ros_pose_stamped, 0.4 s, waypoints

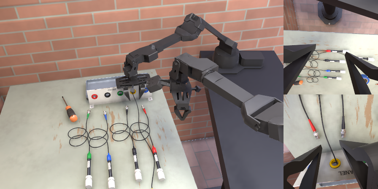R 525 -151 61, 1 -3 -100, 97 24 0, 40. L 338 102 213, -3 -1 -100, 0 100 -1, 66. Camera 418 807 868, 6 -77 -64, -100 -5 -3
right_pose: {position: {x: 0.5247, y: -0.1514, z: 0.0610}, orientation: {x: 0.616, y: 0.788, z: -0.012, w: 0.012}}
right_gripper: {position: 0.0400}
left_pose: {position: {x: 0.3382, y: 0.1021, z: 0.2131}, orientation: {x: -0.002, y: -1.000, z: 0.004, w: 0.014}}
left_gripper: {position: 0.0660}

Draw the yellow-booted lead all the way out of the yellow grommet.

right_pose: {position: {x: 0.5238, y: -0.1494, z: 0.0327}, orientation: {x: 0.613, y: 0.790, z: -0.011, w: 0.013}}
left_pose: {position: {x: 0.3382, y: 0.1022, z: 0.2130}, orientation: {x: -0.002, y: -1.000, z: 0.004, w: 0.014}}
